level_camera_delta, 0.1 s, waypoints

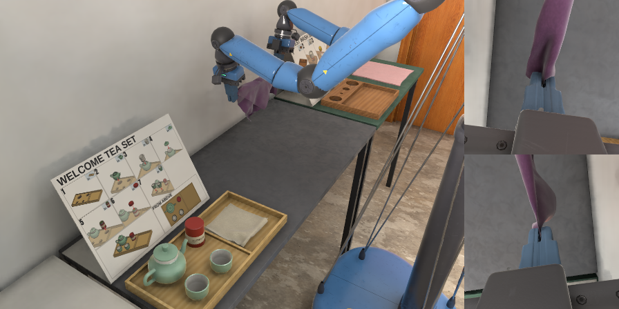R 178 627 1617, -14 97 -22, -82 0 57, 2. L 6 628 1360, 14 97 21, 83 0 -56, 3. Base. Camera 863, 0 54 84, 100 -1 0

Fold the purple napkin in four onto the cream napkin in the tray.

R502500500500500500502 L501500500500500500502 B500500500
